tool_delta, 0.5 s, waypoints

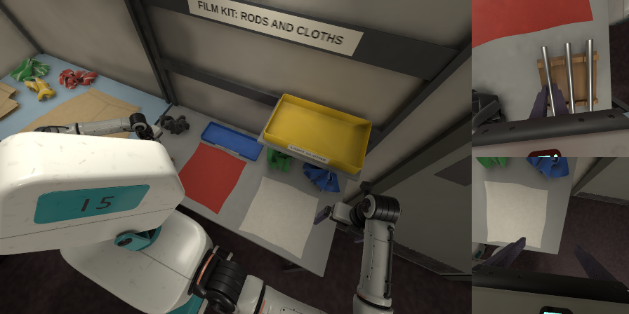R 338 760 144, 0 100 0, 90 0 -43, 128. L -406 943 555, 0 100 1, -51 0 -86, 14. Base. Camera 973, -1 87 49, 100 1 0

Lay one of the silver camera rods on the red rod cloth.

R500500500 L501500458500500500486 B500500500
